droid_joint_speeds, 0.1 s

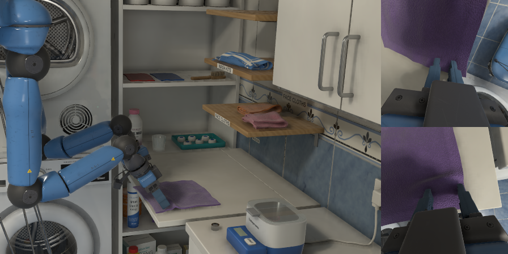R joints -12 -10 122 -7 -80 13, 480 -162 22, 55 -2 -84, -3 -100 0, 50. L joints -30 3 113 -6 -93 -60, 474 13 23, 38 -10 -92, -93 -4 -38, 20. Torso joints 681. Base. Camera -9 -1657 677, 35 90 -25, 94 -35 3

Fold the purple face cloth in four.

[0.00, 0.09, 0.16, 0.01, -0.24, -0.03, 0.46, 0.02, 0.03, 0.06, 0.01, -0.08, -0.03, 0.79, 0.000, 0.000, 0.000, 0.00]
